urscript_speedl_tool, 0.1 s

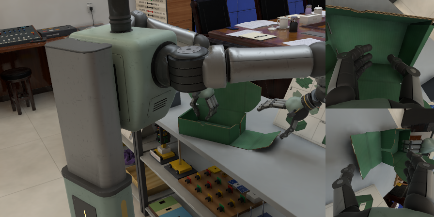R 387 628 1319, -66 62 42, -52 -79 33, 121, tips 0 -70 145, 23 69 147, 0 69 147, -23 68 147. L 135 659 1498, 1 100 -1, -84 1 55, 36, tips 0 28 145, 23 -26 147, 0 -26 146, -23 -26 146. Base. Camera 738, -3 38 92, 100 7 0

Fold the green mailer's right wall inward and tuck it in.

speedl(in_tool([0.009, -0.065, 0.030, -0.26, 0.00, 0.01]), a=5) # right
rq_move(9) # right
set_thumb([0.000, 0.000, 0.000]) # right
set_index([0.000, 0.000, 0.000]) # right
set_middle([0.000, 0.000, 0.000]) # right
set_ring([0.000, 0.000, 0.000]) # right
speedl(in_tool([-0.001, -0.001, 0.102, 0.00, 0.00, 0.00]), a=5) # left
rq_move(182) # left
set_thumb([0.000, 0.000, 0.000]) # left
set_index([0.000, 0.000, 0.000]) # left
set_middle([0.000, 0.000, 0.000]) # left
set_ring([0.000, 0.000, 0.000]) # left
set_base([0.000, 0.000, 0.00])
